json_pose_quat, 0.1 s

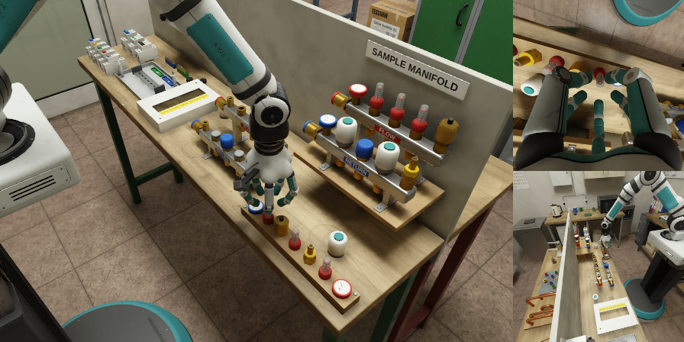R 493 -263 110, 0 0 -100, 62 78 0, 42, tips 0 -29 147, 27 -9 146, 17 24 147, -16 23 146, -27 -9 146. Base. Camera 93 -744 768, 45 59 -68, 78 -62 -2
{"arm": {"position": [0.493, -0.263, 0.110], "rotation": [0.001, -0.330, -0.944, -0.001], "gripper": 0.042, "thumb": [0.000, -0.029, 0.147], "index": [0.027, -0.009, 0.146], "middle": [0.017, 0.024, 0.147], "ring": [-0.016, 0.023, 0.146], "little": [-0.027, -0.009, 0.146]}, "base": [0.000, 0.000, 0.000]}

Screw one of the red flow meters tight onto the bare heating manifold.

{"arm": {"position": [0.492, -0.263, 0.109], "rotation": [0.000, -0.331, -0.944, -0.001], "gripper": 0.040, "thumb": [0.000, -0.027, 0.147], "index": [0.026, -0.009, 0.146], "middle": [0.016, 0.022, 0.146], "little": [-0.027, -0.008, 0.147]}}
